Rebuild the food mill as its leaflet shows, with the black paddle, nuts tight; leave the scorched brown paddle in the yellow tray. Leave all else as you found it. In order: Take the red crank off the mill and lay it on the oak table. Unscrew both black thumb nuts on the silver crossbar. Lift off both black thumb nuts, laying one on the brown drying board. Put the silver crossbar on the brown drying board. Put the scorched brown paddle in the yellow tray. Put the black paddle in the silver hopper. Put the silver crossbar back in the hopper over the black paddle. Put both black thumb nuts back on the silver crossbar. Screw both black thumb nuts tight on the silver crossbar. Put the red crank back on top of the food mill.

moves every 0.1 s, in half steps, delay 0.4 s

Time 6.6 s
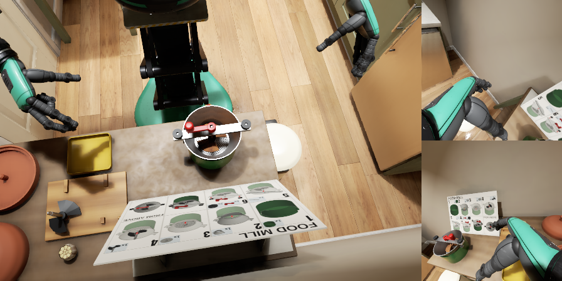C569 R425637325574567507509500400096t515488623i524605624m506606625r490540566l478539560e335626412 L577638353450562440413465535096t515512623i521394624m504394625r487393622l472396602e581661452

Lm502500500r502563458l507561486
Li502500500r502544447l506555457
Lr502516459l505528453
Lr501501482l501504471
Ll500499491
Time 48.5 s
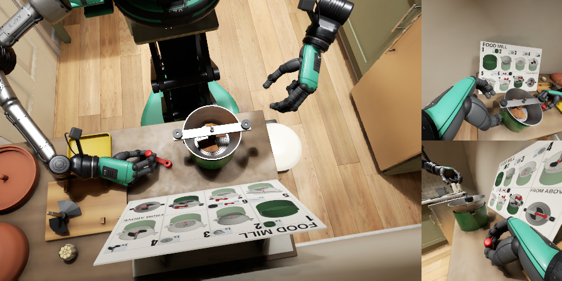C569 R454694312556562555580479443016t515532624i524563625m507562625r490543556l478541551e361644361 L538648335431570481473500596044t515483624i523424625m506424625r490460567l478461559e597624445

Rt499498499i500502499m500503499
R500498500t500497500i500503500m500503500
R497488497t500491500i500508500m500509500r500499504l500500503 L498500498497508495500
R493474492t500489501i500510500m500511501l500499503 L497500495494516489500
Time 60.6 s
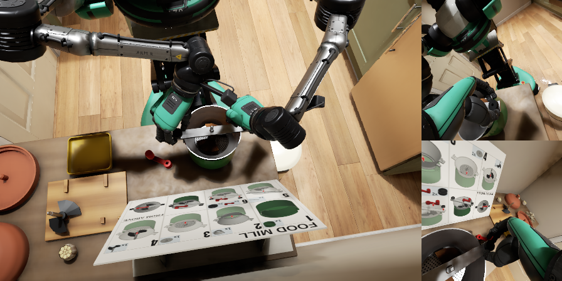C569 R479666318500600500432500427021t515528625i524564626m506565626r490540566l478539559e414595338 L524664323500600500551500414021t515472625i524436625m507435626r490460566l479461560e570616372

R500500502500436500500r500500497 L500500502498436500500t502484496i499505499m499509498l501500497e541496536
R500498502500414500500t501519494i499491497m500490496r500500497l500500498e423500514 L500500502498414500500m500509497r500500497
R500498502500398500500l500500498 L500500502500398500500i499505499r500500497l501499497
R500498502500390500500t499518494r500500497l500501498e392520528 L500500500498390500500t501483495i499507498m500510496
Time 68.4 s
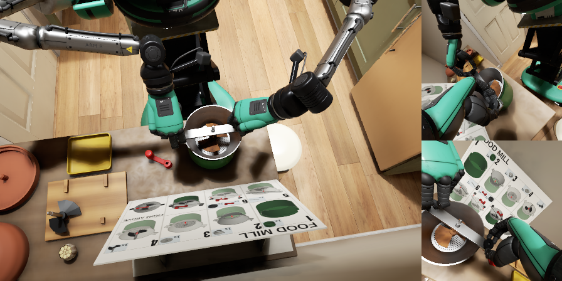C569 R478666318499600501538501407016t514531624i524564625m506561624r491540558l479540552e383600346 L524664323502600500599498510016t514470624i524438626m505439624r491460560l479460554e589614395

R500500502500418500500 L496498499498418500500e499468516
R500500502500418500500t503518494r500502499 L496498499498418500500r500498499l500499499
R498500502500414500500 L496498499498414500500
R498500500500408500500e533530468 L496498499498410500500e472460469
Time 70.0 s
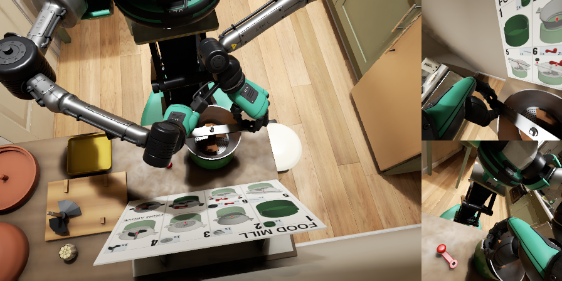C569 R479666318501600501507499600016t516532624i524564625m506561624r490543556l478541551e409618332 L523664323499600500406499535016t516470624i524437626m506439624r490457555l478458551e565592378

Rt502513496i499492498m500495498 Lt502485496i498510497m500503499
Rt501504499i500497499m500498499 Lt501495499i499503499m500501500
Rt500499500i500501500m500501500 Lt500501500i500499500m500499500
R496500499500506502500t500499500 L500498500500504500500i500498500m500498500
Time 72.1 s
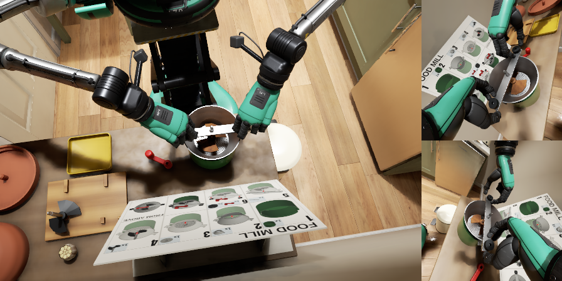C569 R478666318499600501593501463032t515523624i524570626m507570625r490541566l478539559e375605349 L523664323501600500561499579033t516477624i524429625m507429626r490460566l478461559e592608405

R500498498500606500500e588452474 L500500500502606500500e459514426
R500498498498612500500 L500502500502612500500
R500498500498614500500e612464475 L500500498502612500500e440506417
R500502502500608502500 L500500500502608500500
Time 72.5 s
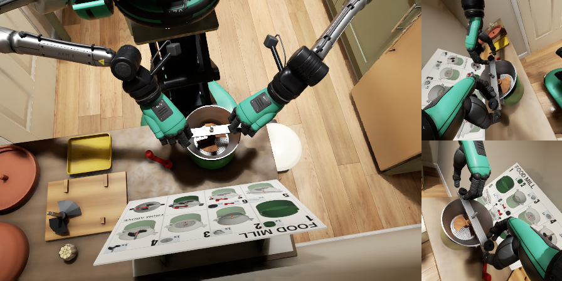C569 R478665318500600501553501415032t515523624i524570626m507570625r490541566l478539559e383598346 L523664323501600500596499528033t516477624i524429625m507429626r490460566l478461559e589613396

R500498502500598502500 L500498500502598498500
R500498502502576502500e570498490 L500500500502578498500e447498454
R501500504502554500500 L498498500500556498500
R501500504502530500500 L500498500500530498500
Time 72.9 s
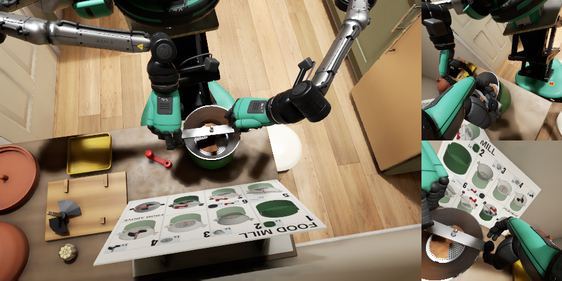C569 R479666318501600500477500403032t515523624i524570626m507570625r490541566l478539559e404591342 L523664323500600499587500451033t516477624i524429625m507429626r490460566l478461559e578615380

hold
R500498500
hold
Rt500502500i500496499m500498500 Lt499497500i500502501m500504500
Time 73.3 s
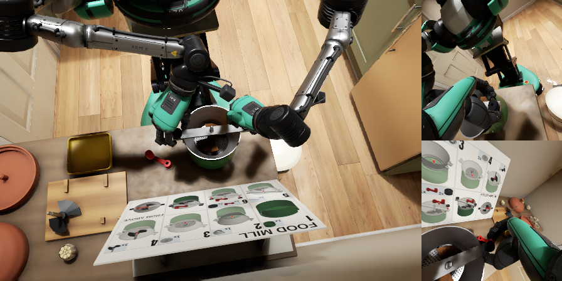C569 R479666318501600500433500426032t515523624i524570626m507570625r490541566l478539559e414592340 L523664323499600500552500415033t516477624i524429625m507429626r490460566l478461559e570615372

Rt500508500i500494499m500493500 Lt499491500i500507501m500506500
Rt500510501i500494500m500490501 L500500502498498498500t500489500i500511500m500506499
Rt500506500m500496500 Lt500495500i500507500m500506500
R500500500498498500500t500498500i500496500m500501500 Lt500499499i499502499m500502499
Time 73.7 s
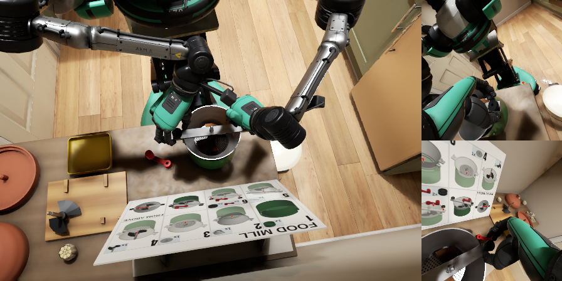C569 R479665318500600501431501427032t515523624i524570626m507570625r490541566l478539559e415592340 L523664323500600500551500414033t516477624i524429625m507429626r490460566l478461559e570615372

Rt500505498i500499499m499496498 Lt501492497i499503498m499505498r500500499l501500499
R498502500500496500500t501513497i499496499m499492498r500500498l501500499 L500500500500496500500t502484495i499506498m499507497r500500497l501500497
R500500500500482502500t501518495i499495498m499491497r500500497l501500497 L500498500500480500500t502479493i499509497m499510496
R500500502500462502500t501511497i499497499m500495498 L498498500500460500500t501483495i499507498m500508497r500500497
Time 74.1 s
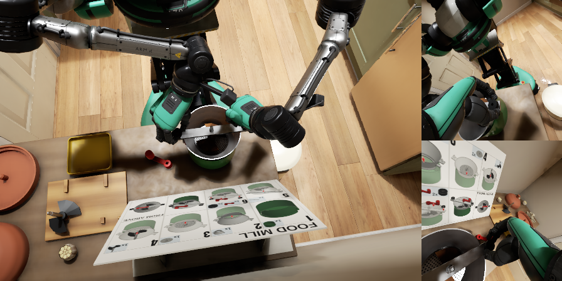C569 R479665318500600500432501427021t515529625i524564626m507565626r490541566l478539559e415592340 L523664323501600499552499414020t515472625i524438626m507435626r490460566l478461559e570615372

R498500502500436500500t500512497i499496499m500494498r500500497e447496509 L498498500500436500500t501487497i499505499m500507498r500500497l501499497e539496535
R498500500500414500500t499513497m500492498r500500497l501500498 L498498500498414500500i499504499
R500500500500398500500t499515496i499494498m500491497l501500498e404510518 L500498502498398500500r500500497e565494567
R500500502500390500500t499517495i499493498m500490497r500500497l500500498 L500500502498392502500t501485495i499505498m500509496r499500497l500500498
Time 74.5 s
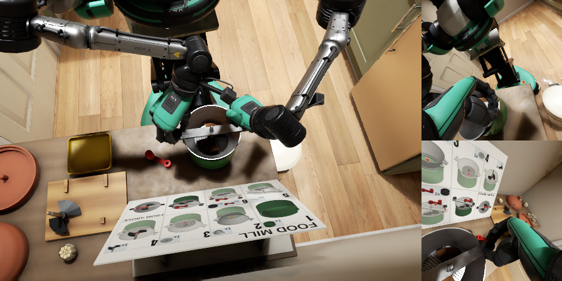C569 R479666318500600500439500421018t516530624i524562625m506564625r490541563l479539557e412591340 L524664323501600500560499420017t515470624i524439625m506435625r491460563l479461557e572616374

R500500502500388500500t499519494i499492498m500489496l500500498 L500500500498390502500t502483494i498506498l500500498e558486584
R500500502500390500500t499520493m500489495r500501497l500500498 L500500498498390500500t502481494i498507498m500511496r500499498l500500498
R500500502500396500500t498519493i499492497l500501498e422538528 L500498498498396500500t502482494r500499498l500499498
R498500500500404498500r500501498 L500498500498406502500
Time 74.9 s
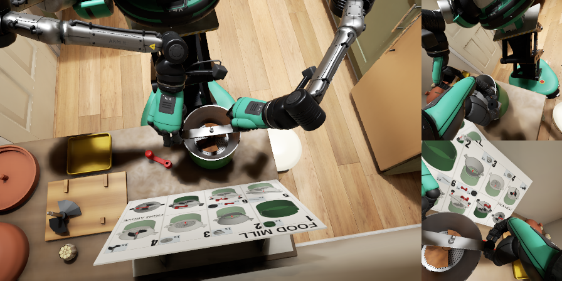C569 R479665318500600500498500400017t517531625i523562625m506564626r490540561l479539555e393594344 L523664323502600500596499471017t515470624i524439625m506435626r491460560l480460554e584615387

R498500500500412498500 L500500500498412502500m499511495r499499499
R500500500500418498500 L502500500498416500500t502482494i499509497m499513495l500499499e504470529
R500500500500418500500r499501499l500501499 L502498500498418500500
R498500498500418500500 L502498500498418500500r500498499e489462504
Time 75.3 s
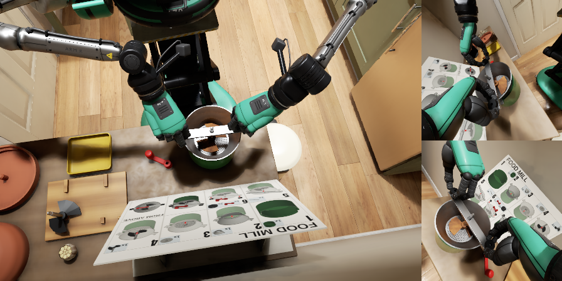C569 R478665318499600500568501427016t516531624i524561625m506564626r490541558l479540552e377601349 L523664323501600501589498545017t515469624i524439625m507435626r490459557l479460552e591610401

R498500498502416500500 L502500500500416500500
R498500500502410500500 L502498498500410498500
R498502500502400500500t498517494m500488495r500501499l500501500e552530460 L502498498500400498500e457454452
R498502498502392500500 L500498498498392500500
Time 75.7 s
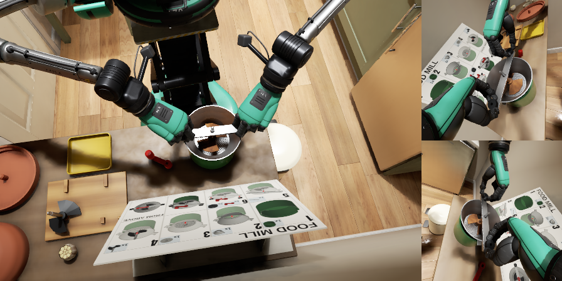C569 R478665318499600499598500479016t516532624i524562625m506564626r490542557l478541552e375608348 L523664323500600501547500588016t515469624i525439625m506435626r490458556l478459551e591604405

R500502498502388502500e588516454 L502498500498388500500e428452427
R500502500502388502500 L502498500498388498500
R500502500502392502500e597506466 L502498500500392498500e417470429
R500500500502402502500 L500498500500402500500t499481494
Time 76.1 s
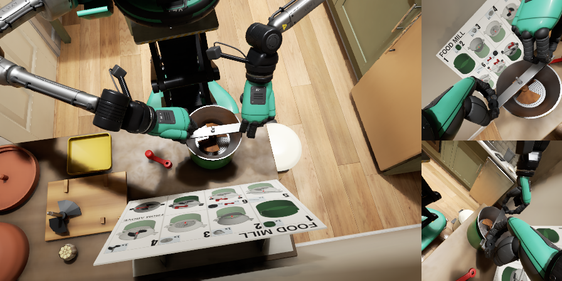C569 R478665318500600499590500544016t515532624i524562625m505565626r490543556l478542551e385615340 L523664323499600501482499598016t516469624i525439625m506436626r490457556l478458550e583595396

R500500500501422504500 L502498500500422500500
R500500502499446504500e549498492 L502498502500446498500
R500500502500472502500 L500498502500472498500i498506498
R500500500500490502500
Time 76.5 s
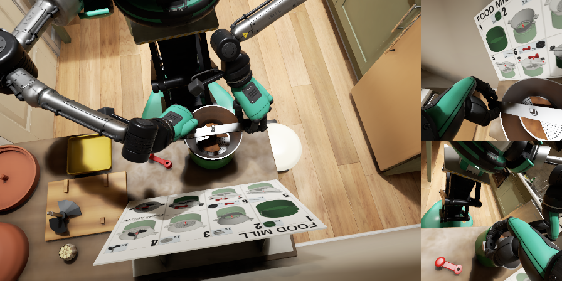C569 R478665318501600500532500595016t514532624i524561624m505565625r490543556l478542551e404617333 L523664323499600500418499557016t516469624i525440625m506436625r490457556l478458550e568590382

L500498502500498500500t502483495i498504499m500510496
Lt503481494i499505498m500511495
Lt503480494i499506498m499512495
Rt501513496i499494498m500490496 Lt502485495i499505498m499509496
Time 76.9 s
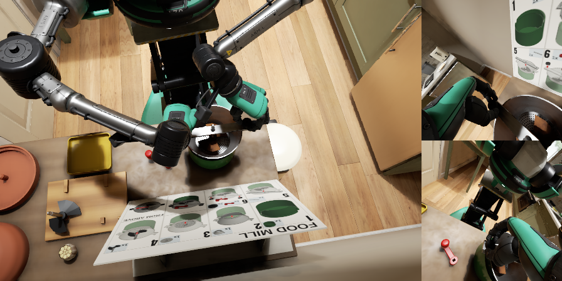C569 R478665318501600500499500600016t514532624i524561624m505565625r490543556l478542551e410617332 L523664323500600500404500526016t513470624i524441625m506436626r490457556l478458550e563590378

Rt500505499i500498499m500497499 Lt500495499i499501500m500503499
Rt500499500i500501500m500501500 L502500502500502500500t499501500i500499500m501500500
R502502500500502500500t500499500i500501500m500501500 Lt499502500i500499500m500499500
R502502502500504500500t500498500i500502500m500501500 L503500503500506500500t500502500i500498500m500498500
